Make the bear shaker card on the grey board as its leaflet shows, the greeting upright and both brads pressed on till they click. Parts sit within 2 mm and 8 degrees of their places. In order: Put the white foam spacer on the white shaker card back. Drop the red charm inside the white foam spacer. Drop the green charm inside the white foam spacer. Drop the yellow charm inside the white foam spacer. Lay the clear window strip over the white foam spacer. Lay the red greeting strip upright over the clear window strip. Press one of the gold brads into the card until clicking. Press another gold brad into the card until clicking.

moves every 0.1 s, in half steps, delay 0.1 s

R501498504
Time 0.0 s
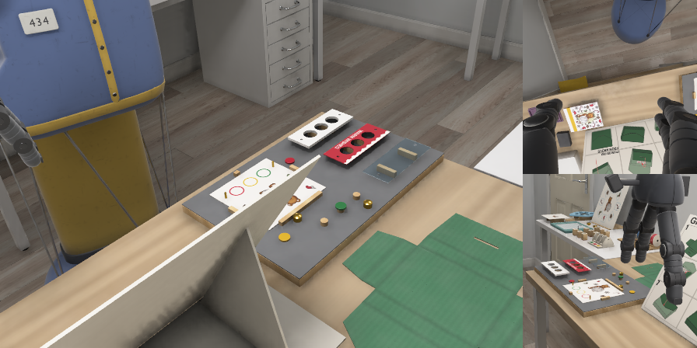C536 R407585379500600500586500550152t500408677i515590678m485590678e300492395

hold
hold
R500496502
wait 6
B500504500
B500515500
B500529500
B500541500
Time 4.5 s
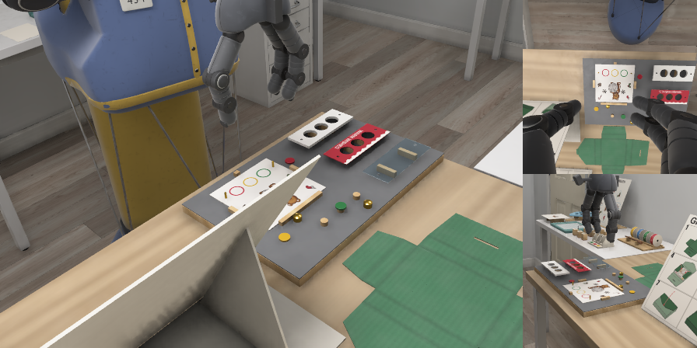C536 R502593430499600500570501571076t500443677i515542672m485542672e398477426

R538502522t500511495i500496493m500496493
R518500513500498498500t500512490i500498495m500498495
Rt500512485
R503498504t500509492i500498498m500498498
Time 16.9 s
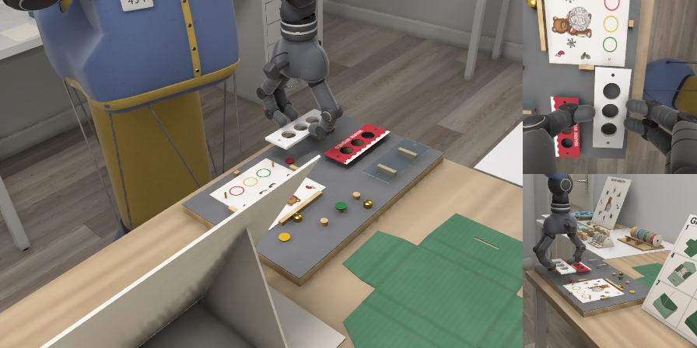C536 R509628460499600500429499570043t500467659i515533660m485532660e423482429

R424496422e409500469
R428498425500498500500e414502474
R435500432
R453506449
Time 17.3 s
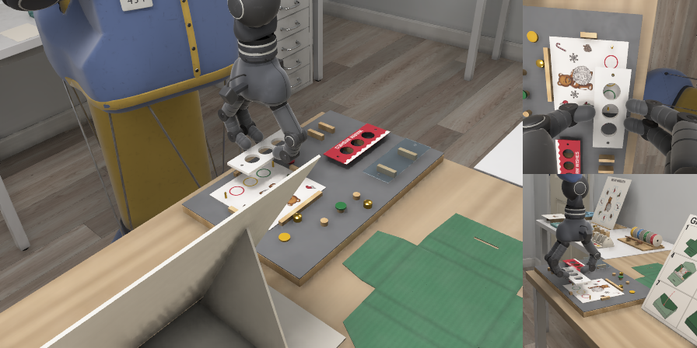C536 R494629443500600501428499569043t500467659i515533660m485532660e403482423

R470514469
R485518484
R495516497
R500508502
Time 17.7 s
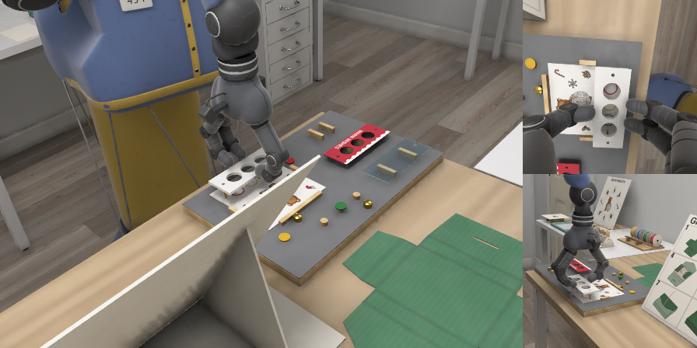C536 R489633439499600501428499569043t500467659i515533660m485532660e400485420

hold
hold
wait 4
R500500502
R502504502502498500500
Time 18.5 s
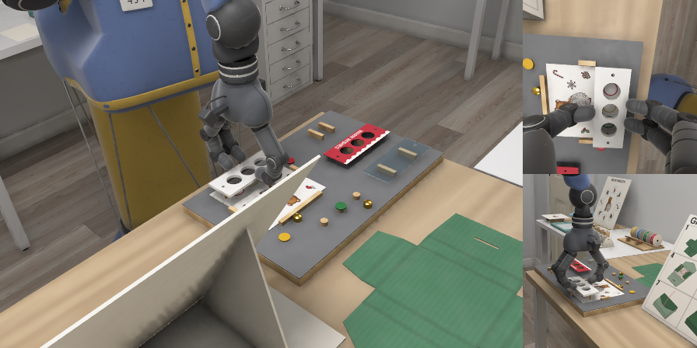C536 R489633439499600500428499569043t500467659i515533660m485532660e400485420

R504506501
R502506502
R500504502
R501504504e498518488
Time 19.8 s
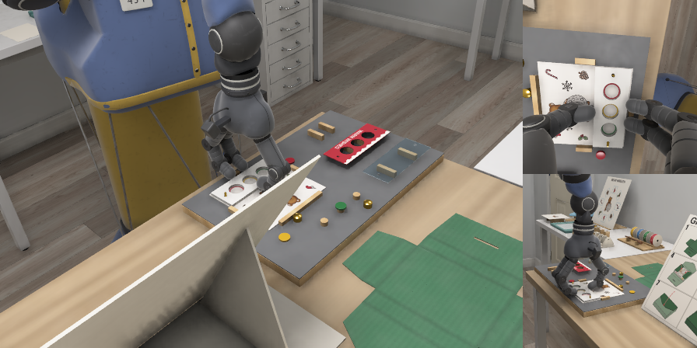C536 R490637438499600501427498569043t500467659i515533660m485533660e400492415

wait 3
Rm500497499
Rt500502499i500499500m500499500
Rt500499500i500501500m500501500
Rt500498500i500502500m500502500
Rt500497500i500503502m500503501
Rt500497500i500502500m500502500
hold
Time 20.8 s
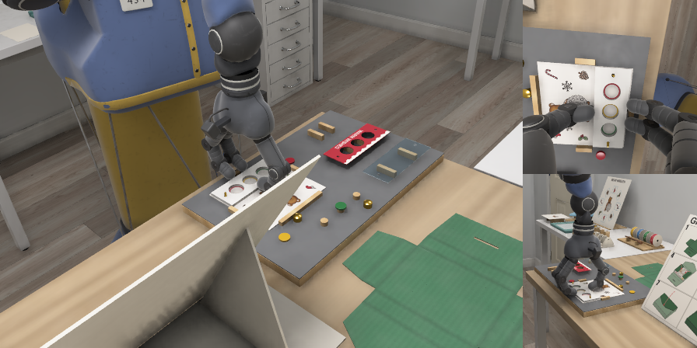C536 R490637438499600501427498569047t500465659i515535661m485534661e400492415

Ri500500499
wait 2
R501490504t500507500i500493500m500493500
R503482504t500512500i500488500m500488500
R505472505i500488500m500488500
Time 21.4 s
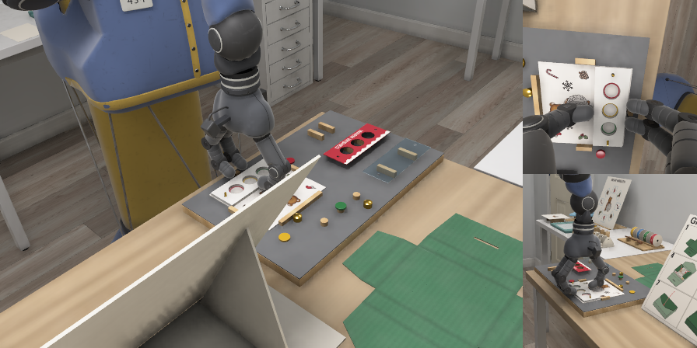C536 R490636439499600501427499569037t500469659i515529661m485529661e400491416

R510466510t500507499
R529470527t500502498i500498498m500498498
R550482544t500499500i500497500m500496500e553492515
R569494557t500501500i500496500m500496500e576496517
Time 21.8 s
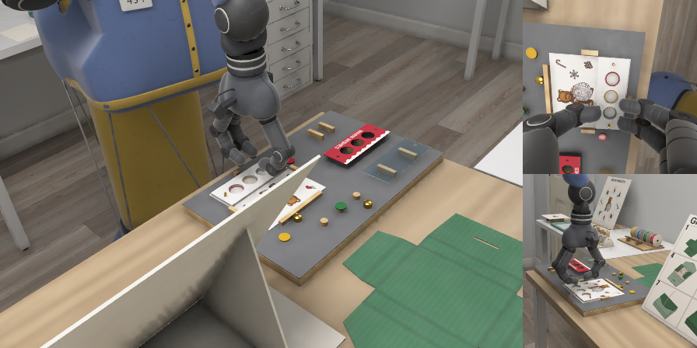C536 R496630444499600501427499568024t500475658i515522659m485522660e405488419

R573498560500502500500t500503501e580504517
R559506551t500505500e567510511
R538512534t500504498i500497499m500496499
R519520517500500498500t500502500i500499500m500499500
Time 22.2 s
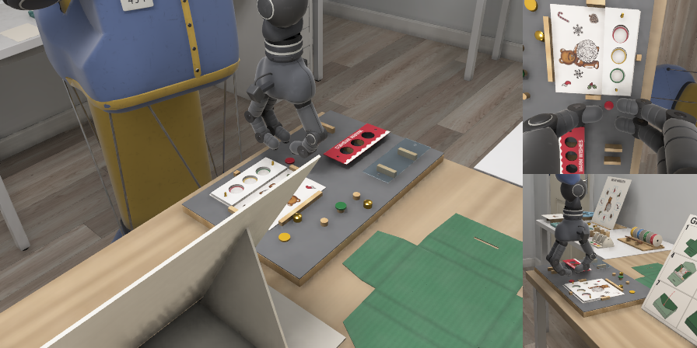C536 R508632454499600501428498569016t500479658i515518660m485518660e420489422

R505526507t500501499i500498499m500498499
R501522504t500500501i500501501m500502501
R500512502
hold
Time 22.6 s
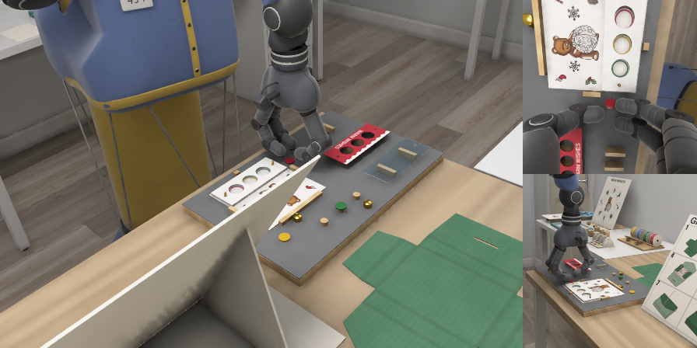C536 R509637455499600501428499569016t500480659i515518660m485518660e422492421

Ri500501500m500501500
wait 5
R501500504
hold
R500502502
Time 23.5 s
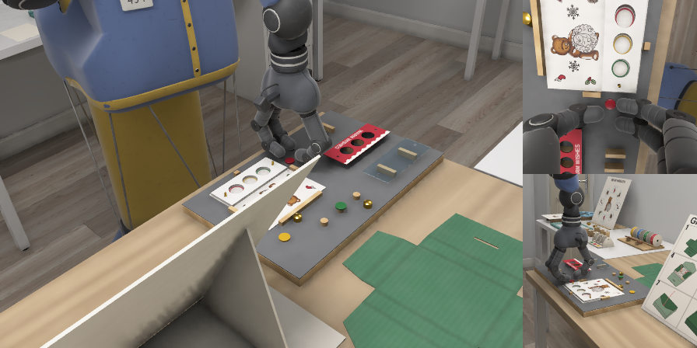C536 R509637455499600501428499569016t500480659i515519660m485519660e423492421

R500504502
R500506502
R500506502
R500504502
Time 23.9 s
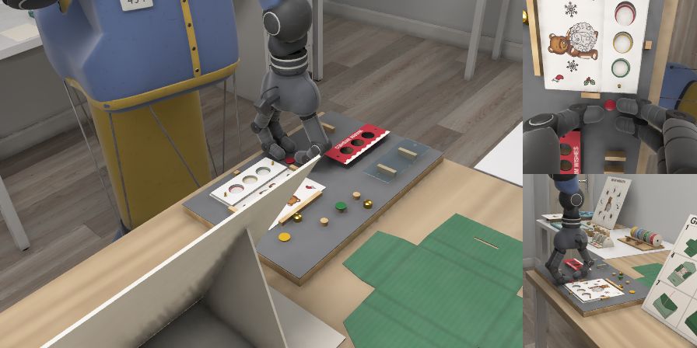C536 R509639455499600501428499569016t500480659i515519660m485519660e423493420

hold
Rm500499500
Rt500502499i500498499m500498499
Rt500503499m500497499
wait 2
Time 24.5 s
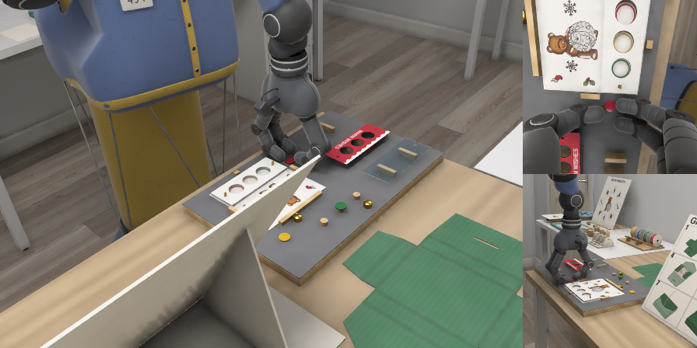C536 R509639455500600501428499569012t500482658i515517659m485517659e423494420

R500498502i500498500
Rt500501500
Rm500499500
Rt500502500
Ri500498500m500499500
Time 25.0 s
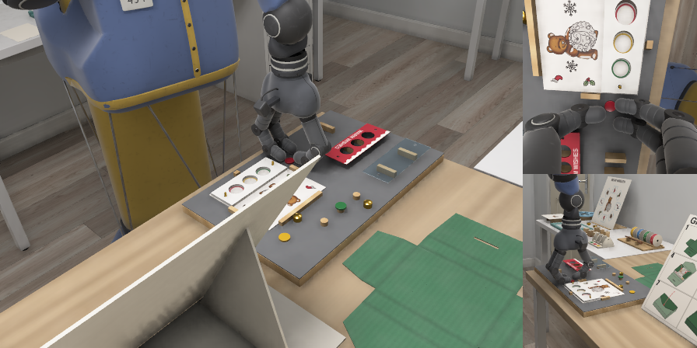C536 R509639455500600501428499569010t500483658i515517659m485516659e423494420

Rm500499500
R501496504i500499500
R501492504
R500482502i500499500
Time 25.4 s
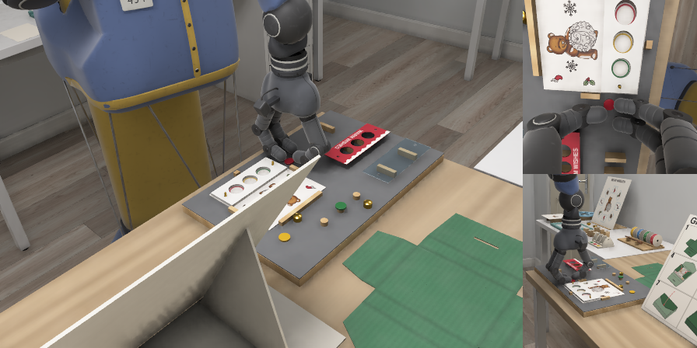C536 R509638455499600501428499569008t500485658i515515659m485515659e423493420

R500468502m500499500
R500468502t500504501i500496501m500496501
R500482502i500496501
Rt500504501i500496501m500496501
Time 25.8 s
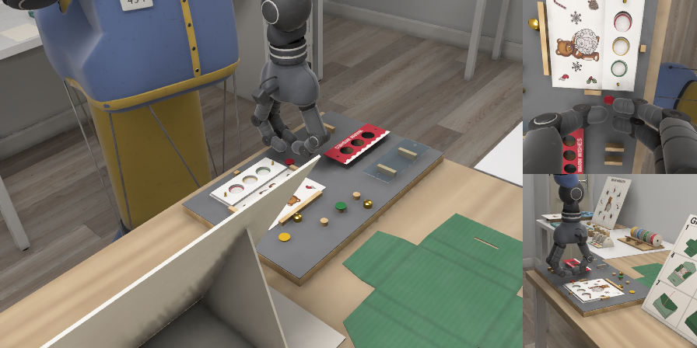C536 R509633455500600501428499569002t500487658i515512660m485512660e420490421

Rt500504500i500495500m500495500
R500496502t500493500i500507500m500506500
R501486504t500483500i500516500m500516500
R501480504
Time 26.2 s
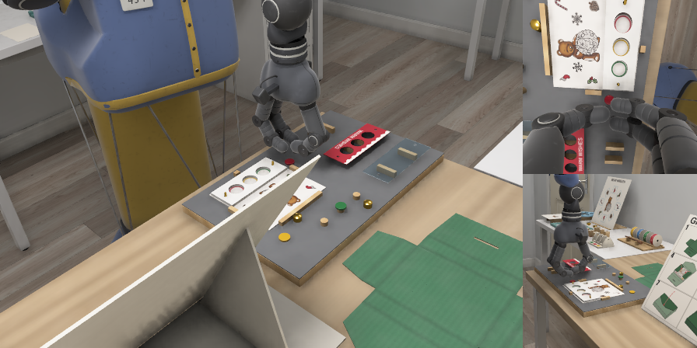C536 R509632455500600501428499569012t500482659i515516660m485516660e420490422

R500478502t500491500
R500482502
R500488502
hold
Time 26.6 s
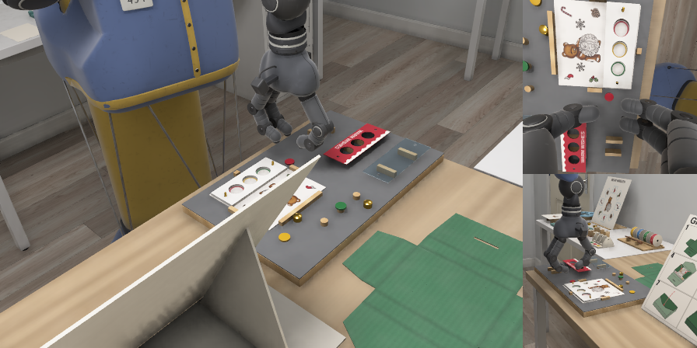C536 R509629455500600501428499569030t500473659i515526660m485526660e419488422

hold
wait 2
R501502504t500507500i500494500m500495500
R500506502
R500514500i500494500m500495500
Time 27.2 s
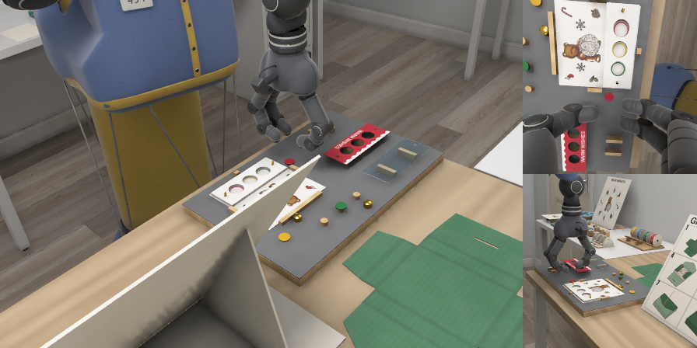C536 R509629455500600501428499569024t500476659i515523661m485523660e419489422

R502524500t500500499i500499499m500499499
R502528500t500503498i500497498m500496498
R500526498t500498500i500499500m500499500
R500518500498502500500t500502499i500496499m500497499e510510496
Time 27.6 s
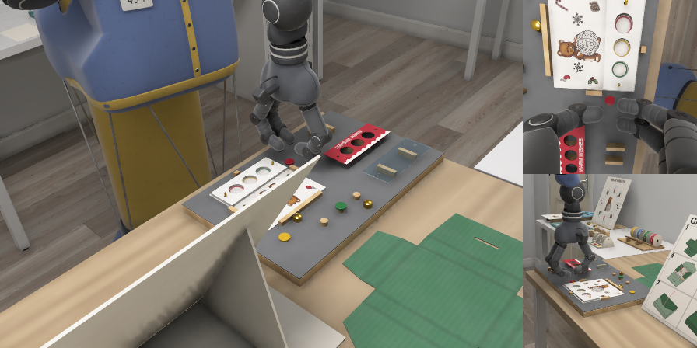C536 R509635454499600501428499569016t500480657i515519659m485519659e421493420

R500508502t500499501i500501501m500501501
R501500504t500502500i500499500m500498500
Rt500500501i500501501m500500501
hold
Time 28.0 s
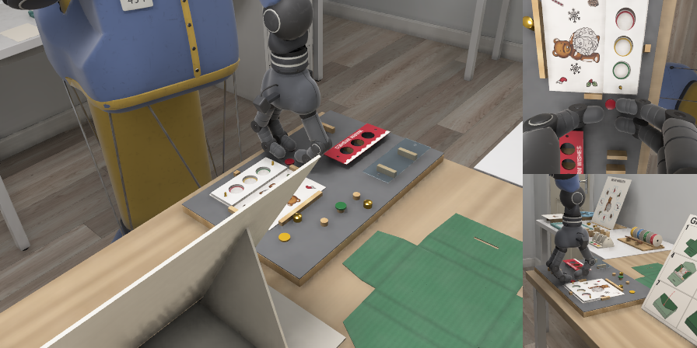C536 R509637454499600500428499570015t500480658i515518660m485518660e422493420

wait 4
R500500502
hold
R501502504
R501504504
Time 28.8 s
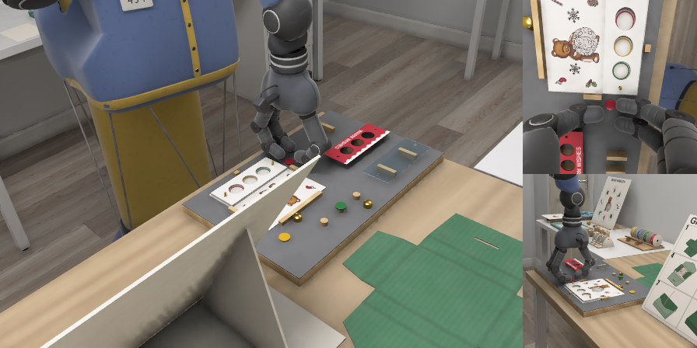C536 R509637454499600500428499570015t500480658i515518660m485518660e422493420

R500506502
R500506502
R500504502
hold
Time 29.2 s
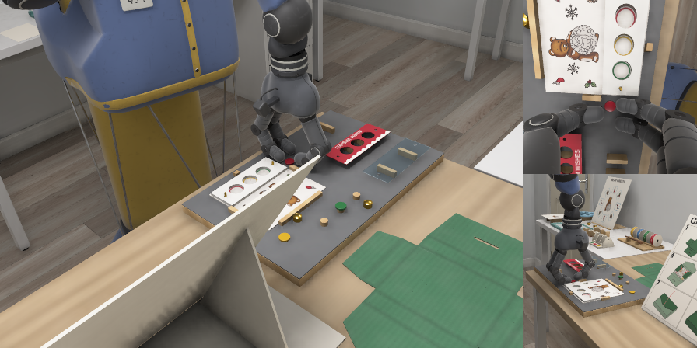C536 R509639454499600500428499570015t500480658i515518660m485518660e423494420

hold
Rt500502499i500498499m500498499
Rt500503499
hold
Ri500498500m500498500
R500498502
Rt500501500
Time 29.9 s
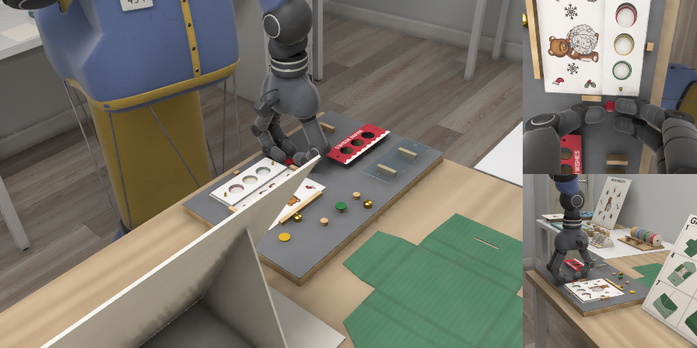C536 R509639454499600500428499570011t500483657i515516659m485516659e423494420

Ri500498500m500499500
Rt500502500m500499500
Rm500498500
hold
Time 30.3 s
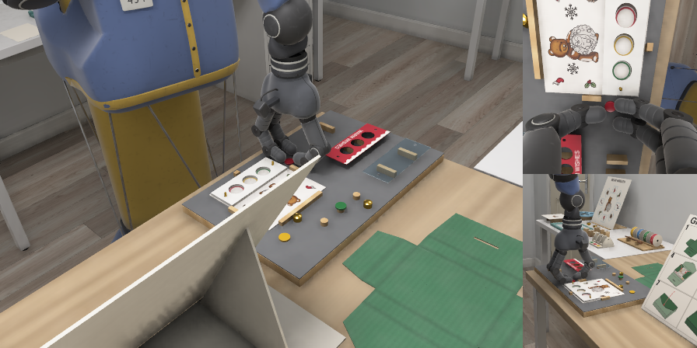C536 R509639454499600500428499570009t500483658i515516660m485515659e423494420

R500496502t500502499i500497499
R500492502
R501482504
R501468504
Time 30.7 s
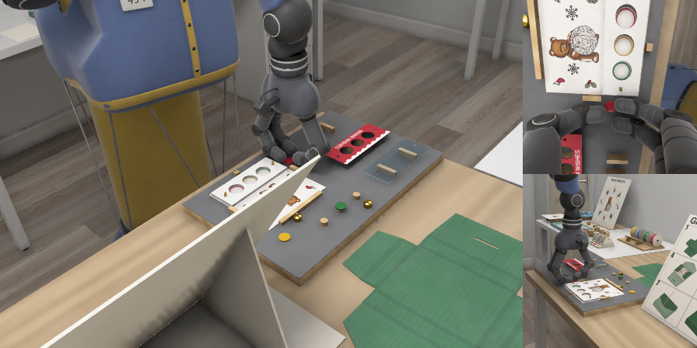C536 R509638454499600500428499570008t500484658i515515660m485514659e422493420

R500462500
R496464499500504500500e479480506
R483472487500516498500e467486500
R466484469498534498500
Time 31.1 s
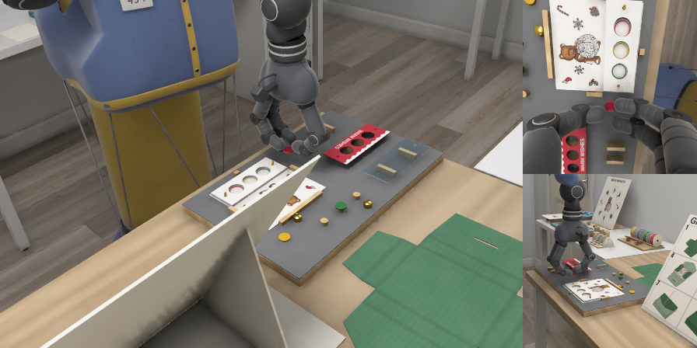C536 R508631453500600500430500572008t500484658i515515660m485514659e417489421

R445494453495552497500
R431498439495564497500
R428498437495568497500e413514477
R436500444495562495500e422512483
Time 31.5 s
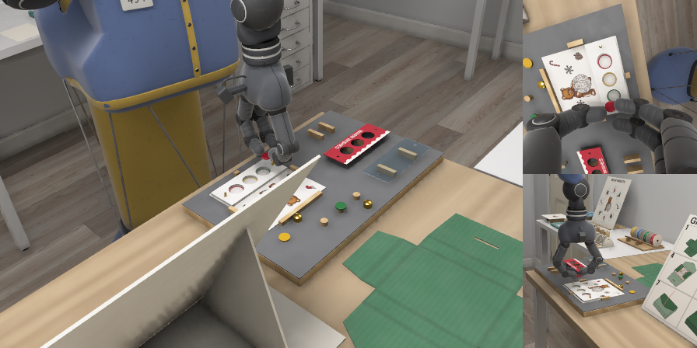C536 R495630441502600497465503594008t500484658i515515660m485514659e399491416

R452506460495546497500
R474518476498526498500
R490524490498512500500
R498518498
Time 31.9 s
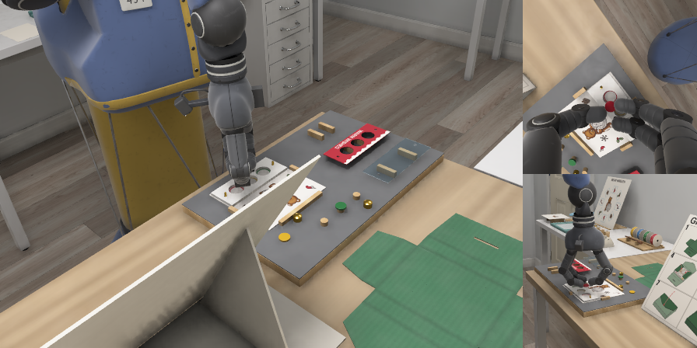C536 R486633433504600494494506600008t500484658i515515660m485514659e391495412

R501510504
R501502504
hold
hold
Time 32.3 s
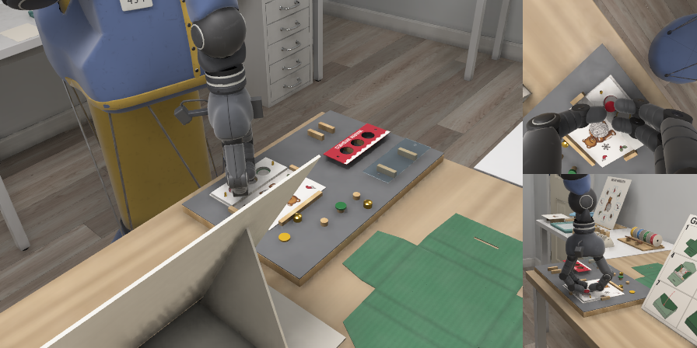C536 R486635433503600494495506600008t500484658i515515660m485514659e392496412

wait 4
R499502504
R499506504
R499506504
R499504504
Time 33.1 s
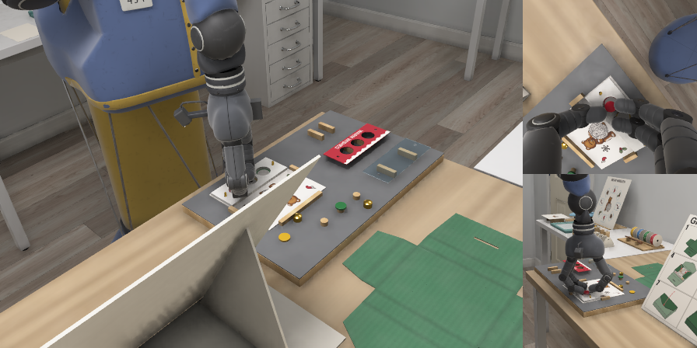C536 R486636433503600494495506600008t500484658i515515660m485514659e392496412

hold
Ri500498500
Rt500501500i500499500
Rt500499500i500501500m500501500
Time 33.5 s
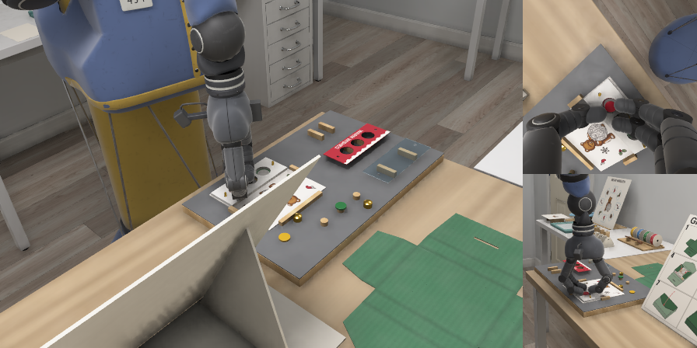C536 R486637433503600494495506600008t500484658i515516660m485514659e392497412

Rt500497500i500502500m500503500
Ri500503500
Ri500502500m500503500
hold
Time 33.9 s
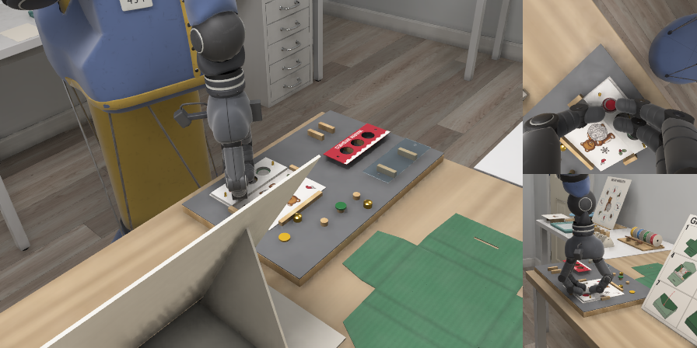C536 R486637433503600494495506600015t500481658i515518660m485518660e392497412

Rm500502501
hold
Rt500499501
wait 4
R502492502t500498500i500502500m500502500
R502484502
R504472501e493484509
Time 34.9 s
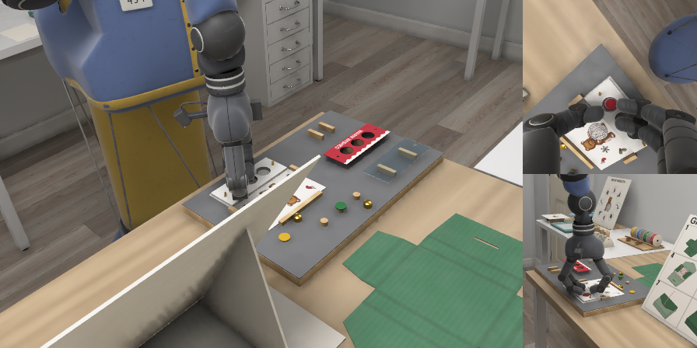C536 R486635433503600494495506600018t500479659i515519660m485520660e392496412

R508464499
R527470491502496502500
R550484481504492501500
R576494469505488503500
